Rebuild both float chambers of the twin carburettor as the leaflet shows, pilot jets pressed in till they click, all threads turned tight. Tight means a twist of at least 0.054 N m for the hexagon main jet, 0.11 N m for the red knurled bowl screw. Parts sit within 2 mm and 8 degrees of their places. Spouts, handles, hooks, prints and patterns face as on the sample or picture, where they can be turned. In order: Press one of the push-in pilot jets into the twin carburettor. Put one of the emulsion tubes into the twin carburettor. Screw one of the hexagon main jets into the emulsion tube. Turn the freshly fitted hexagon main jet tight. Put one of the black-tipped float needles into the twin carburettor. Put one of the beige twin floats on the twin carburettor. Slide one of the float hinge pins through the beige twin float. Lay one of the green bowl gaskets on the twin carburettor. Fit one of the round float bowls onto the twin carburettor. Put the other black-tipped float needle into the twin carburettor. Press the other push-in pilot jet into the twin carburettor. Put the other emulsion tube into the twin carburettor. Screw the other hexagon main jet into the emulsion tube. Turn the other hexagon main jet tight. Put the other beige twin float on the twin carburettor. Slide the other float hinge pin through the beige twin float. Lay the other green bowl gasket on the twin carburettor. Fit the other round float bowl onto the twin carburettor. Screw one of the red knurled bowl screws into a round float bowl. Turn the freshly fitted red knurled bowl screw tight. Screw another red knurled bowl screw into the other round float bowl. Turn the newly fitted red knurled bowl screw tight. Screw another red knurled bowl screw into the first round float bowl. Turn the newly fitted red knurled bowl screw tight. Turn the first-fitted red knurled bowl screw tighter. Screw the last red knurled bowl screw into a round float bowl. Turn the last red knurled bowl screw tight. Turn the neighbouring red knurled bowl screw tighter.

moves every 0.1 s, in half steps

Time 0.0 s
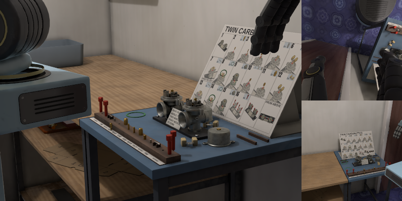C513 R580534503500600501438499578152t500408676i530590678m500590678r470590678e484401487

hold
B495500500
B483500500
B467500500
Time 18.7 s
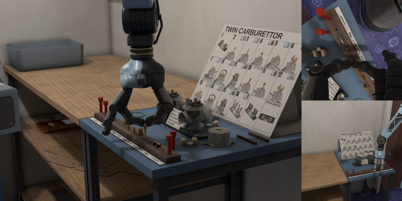C513 R498590565500600500400500506000t500486658i530596675m500509660r470604672e483422505

R528454564500536500500r500496502
R535448581500544500500
R536450585500546500500r500495502
R536452589500548500500
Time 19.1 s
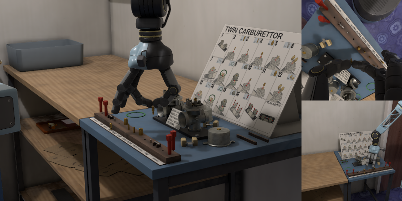C513 R505579580499600500406499534000t500486658i530595676m500509660r470600674e481422509

R538456590501550498500
R538460590501550498500r500497501
R538464592501550498500
R539470595501552498500
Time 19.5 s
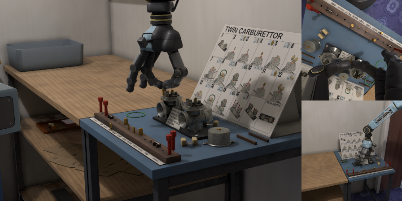C513 R512571598499600499424500565000t500486658i530595676m500509660r470595676e479425519

R539478595501552498500
R535496587501548498500
R531512573501540498500
R519524546501524498500
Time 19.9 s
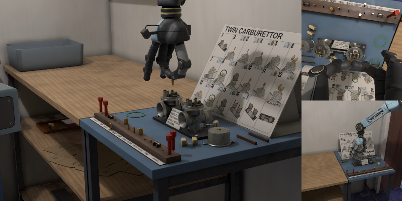C513 R520570615499600499449501586000t500486658i530595676m500509660r470595676e479433531

R510524520503510499500
R503516503
hold
R498502499500500500500
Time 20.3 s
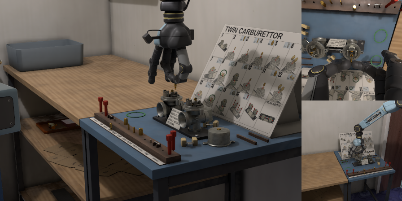C513 R521573618500600499453500589000t500486658i530595676m500509660r470595676e480436534

hold
hold
R502504501
R502508501498500499500
R503512499
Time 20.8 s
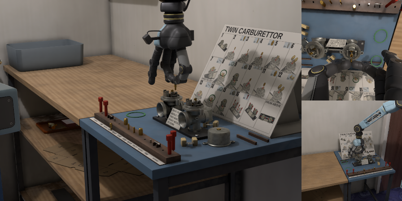C513 R521574618500600499454500589000t500486658i530595676m500509660r470595676e481436534

R500512500
hold
hold
hold
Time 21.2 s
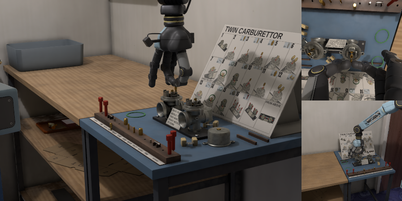C513 R521576618500600498454501589000t500486658i530595676m500509660r470595676e481437535

R501504498t500506496i500502499m500489494r500502499
R500512500t500512493i500505498m500482488r500505498
R500518500t500517489i500504498m500474481r500504498
R500518500i500501500r500501500
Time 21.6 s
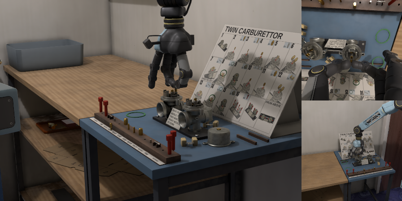C513 R521578618500600498454501589000t500486658i530598675m500509660r470598674e481438536

R498520499i500498501m500473481r500498501
R499526497i500497501r500497502
R498530499t500517489r500497501
R499532497
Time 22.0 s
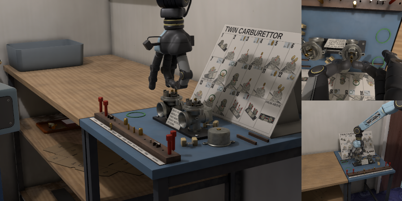C513 R521578618500600499454501589000t500486657i530596676m500509659r470596676e482438536

R499532497
hold
Ri500499501
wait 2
R499518497
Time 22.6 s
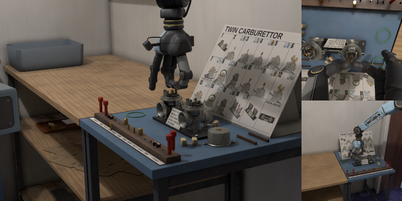C513 R521578618501600499454501589000t500486657i530595677m500509659r470595676e481439536

R499508497
R499502497
R499498497
R499498497
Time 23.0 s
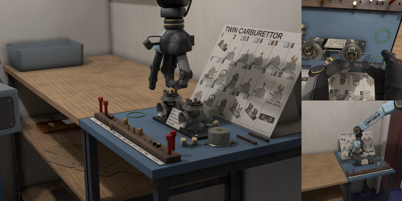C513 R521578618500600498454501589000t500486658i530595677m500509660r470595676e481438536

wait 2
R499498497t500515490i500499500m500477484r500498501
R499496497t500511492i500497501m500482488r500497501
R499494497t500508494m500487492
R499492497t500506495i500499500m500490494r500499501
Rt500505496i500501500m500492495r500501500
R499492497t500504497i500502499m500494496r500502500
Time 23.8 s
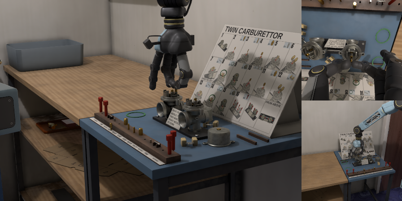C513 R521577618500600498454501589000t500486659i530592677m500509661r470593677e481438536

Rt500503498i500505498r500504498
Rt500502498i500507496m500495497r500507497
Ri500510495m500496498r500510495
Ri500511494r500511494
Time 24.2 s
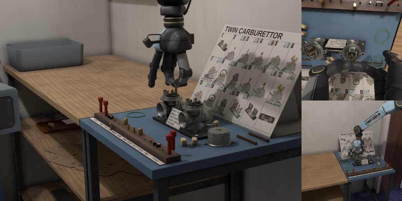C513 R521576618500600498454501589000t500487657i530598675m500507659r470598675e481437535

R500500500t500502500i500511494m500497499r500510494
R500496500t500504498i500506497m500494497r500506496
R500492500t500506497i500498501m500491495r500498501
R500492500i500493504r500492504
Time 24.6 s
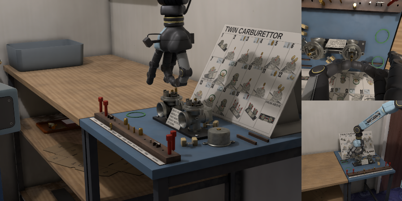C513 R521576618500600498454501589000t500488657i530609669m500507660r470608669e481437535

Rt500504498i500492505m500494496r500492505
Rt500501499i500492504m500499499r500492504
Rt500500499i500498501r500499501
Ri500504498r500505498
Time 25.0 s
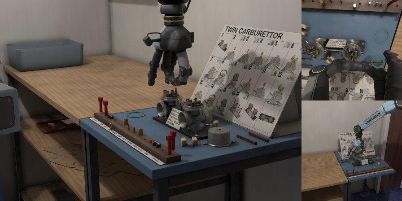C513 R521575618500600498454501589000t500488657i530599674m500507660r470599674e481437535

R500504500i500508496r500508496
R500510500i500507496r500507496
R500516500i500505497r500505497
R500520500i500504497r500503498
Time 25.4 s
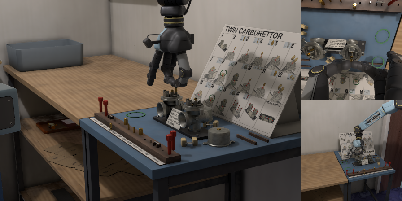C513 R521577618500600498454501589000t500487657i530607670m500507660r470608670e481438536

R500520500t500501500r500502498
R501522498t500504499i500503498m500494498r500502498
R501528498t500510495i500501500m500485491r500501499
R500530500t500515492i500496503m500477485r500496502
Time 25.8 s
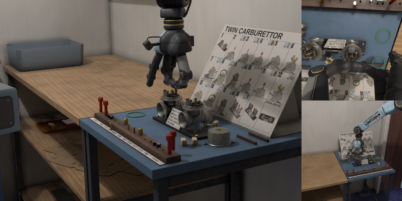C513 R521578618500600499454501589000t500488655i530611668m500506657r470610668e481438536

R499530497t500515493i500493504m500476485r500493504
R499528497t500515494m500476487r500492505
Ri500494503r500493504
Rt500498505i500520485m500501505r500521486
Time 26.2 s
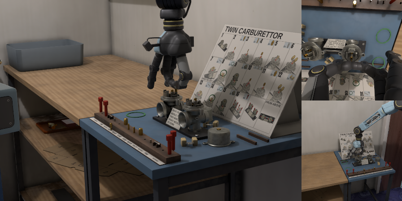C513 R521579618500600499454501589000t500489653i530604672m500506655r470603672e481439536

Rt500500505i500521485
hold
R501530498t500500504
Rm500500504
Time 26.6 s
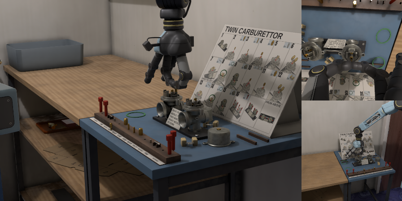C513 R521578618500600499454501589000t500489654i530624657m500507656r470624658e481439536

R499532497
Rt500499502i500498501m500497501r500498501
Rt500505499i500493506m500488495r500493506
Rt500511495i500493506m500480488r500493506
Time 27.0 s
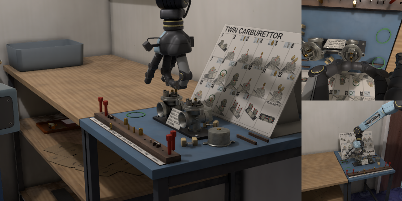C513 R521579618501600499454501589000t500489653i530622659m500506655r470622659e481439537

Ri500492506m500480489r500492506
R501522498i500492506r500492506
R499510497i500492506r500492506
R499504497i500492505r500492505
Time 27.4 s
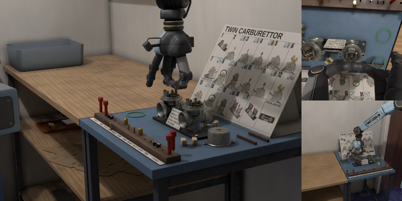C513 R521579618500600499454501589000t500489653i530612667m500506655r470612667e481439536

R499498497i500492505r500492505
R501498498t500512495i500492505m500480488r500492505
Ri500492505m500479487r500492505
Rt500513493i500492504r500492504
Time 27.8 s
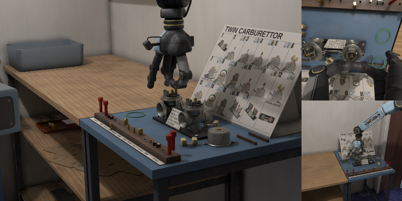C513 R521578618500600498454501589000t500489655i530603673m500506657r470603673e481438536

Ri500495502m500478486r500495502
Rt500513493i500497501r500497501
Rt500512494i500496502m500479487r500496502
R500500500t500509496i500495502m500484491r500495502
R500498500t500506498i500495502m500489495r500495502
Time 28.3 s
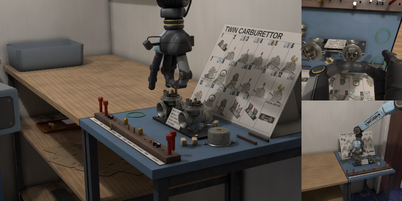C513 R521578618500600498454501589000t500489655i530595676m500506657r470595676e481438536

R500496500t500504499m500493497
R500496500t500503500i500499500m500495498r500499500
R500496500t500502499i500501500m500496498r500501500
Rt500502500i500503499m500496499r500503499
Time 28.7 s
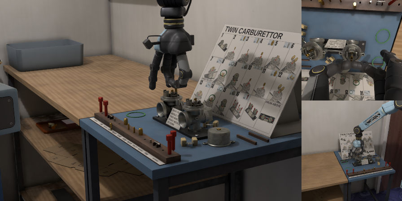C513 R521577618500600498454501589000t500488657i530592677m500507659r470592677e481438536

Rt500501500i500506497m500497499r500506497
Ri500509496m500498499r500509496
Ri500511495r500511495
Rt500501499i500510495m500499499r500510495
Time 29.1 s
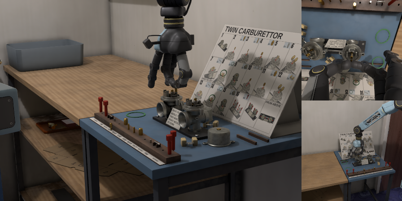C513 R521577618500600498454501589000t500488658i530600674m500507660r470600674e481438536

R501498498t500497500i500513492m500503500r500513492
R501496498t500493500i500517488m500509500r500517488
R500492500t500492501m500510500
R500492500t500494500i500510491r500510491
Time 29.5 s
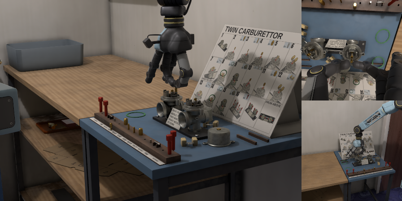C513 R521576618500600498454501589008t500483658i530619662m500514660r470619662e481437535

R500494500i500505495r500505495
Ri500504496r500504497
Ri500503497r500503497
Ri500503497r500504496
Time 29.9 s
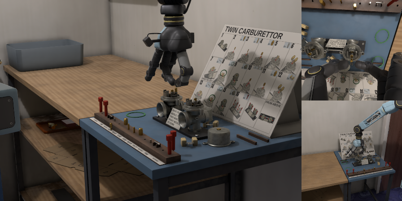C513 R521576618500600498454501589015t500480657i530620661m500518660r470623659e481437535

R498500499t500501501i500504496
R490496491500504500500m500499500
R477492480500510500500t500501500i500505496
R453498457503522499500
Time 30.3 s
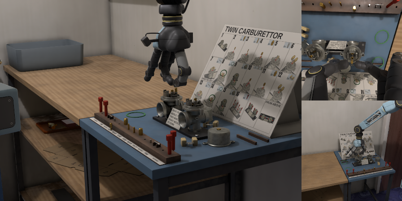C513 R519575616500600498456501590014t500480658i530620662m500518660r470625657e479435534

R430508437502530501500i500505496
R418520423500536500500i500504496
R416526422500536500500i500502498
R413534424500536500500
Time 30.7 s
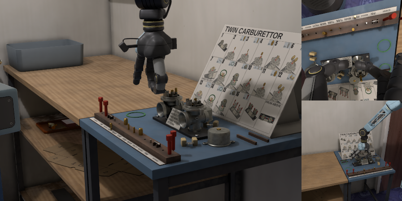C513 R506577605500600499475501597013t500481658i530624658m500517660r470625657e470425531

R417538425501536503500
R425544432501532503500
R439548442499526502500
R459542466500516500500
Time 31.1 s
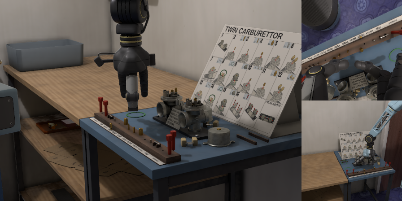C513 R489587589500600500500500600013t500481658i530625657m500517660r470625657e463420531

R479532481500508500500
R494516494
hold
hold
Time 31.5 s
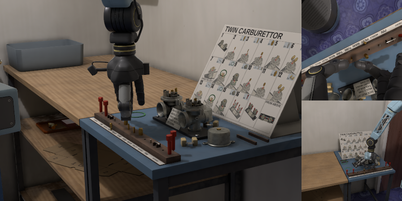C513 R486591587500600500504500600013t500481658i530625657m500517660r470625657e463421533

hold
hold
R502510501
R502518501
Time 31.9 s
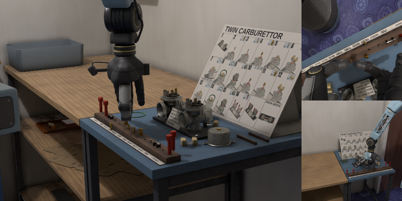C513 R486592587500600500504500600013t500481658i530625657m500517660r470625657e463422533

R502524501
R500520500500502500500
hold
R500504500500500500500
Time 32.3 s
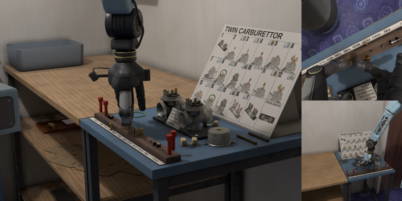C513 R487595587499600500505500600013t500481658i530625657m500517660r470625657e464424535

hold
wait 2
R498498499t500503500m500497500
Rt500505500m500495500
Rm500495500
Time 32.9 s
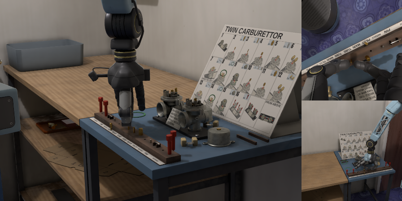C513 R486595587499600500504500600007t500484658i530625657m500514660r470625657e464424535

Rt500504500m500495500
Rt500504500m500495500
Rm500495500
Rt500504500m500496500
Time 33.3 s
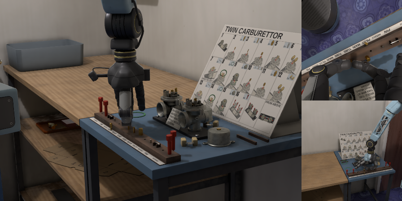C513 R486595587499600500504500600000t500487658i530625657m500509660r470625657e464424535

Rt500501500m500499500
Rt500501499i500498502m500497498r500498502
Rt500502498i500493506m500495497r500493506
Rt500503498m500494497r500493506
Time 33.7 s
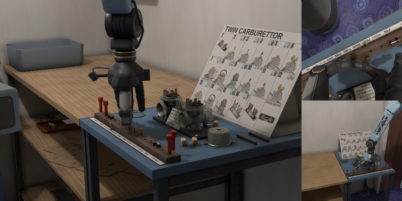C513 R486595587499600500504500600000t500488658i530621660m500509660r470621660e464424535

R500498500i500492506r500492506
R500494500i500492506r500492506
R500488500i500492506r500492506
R500482500i500492505r500492505
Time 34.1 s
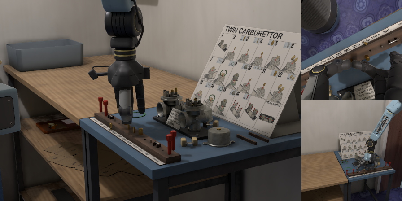C513 R486594587499600500504500600000t500488658i530613667m500508661r470613666e464423535

R500476500i500493505r500492505
R501478498i500494503r500492505
R501486498i500495503r500492504
hold
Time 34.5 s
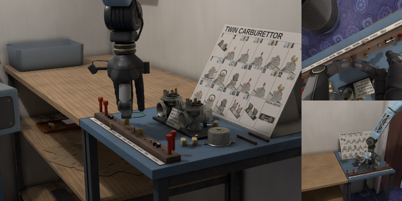C513 R486590587499600500504500600000t500488658i530604672m500508661r470602673e463421532

Ri500496502
hold
R502498501
R506490506500498500500
R516476516500494500500
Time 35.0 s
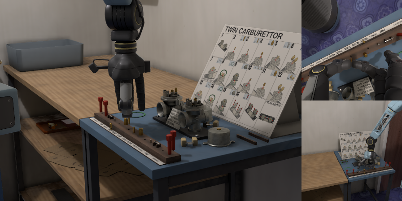C513 R487589588499600500503500600000t500488658i530601674m500508661r470600673e463421532

R536458533500484500500
R555446551500474500500
R568442562500468500500e535512482
R572442570500464500500e542520488
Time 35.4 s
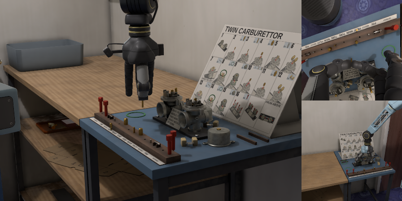C513 R498578598499600500485500599000t500488658i530601674m500508661r470600673e466421529

R576446571500464500500
R577452573500464500500
R574466570500466500500
R566480561500470500500
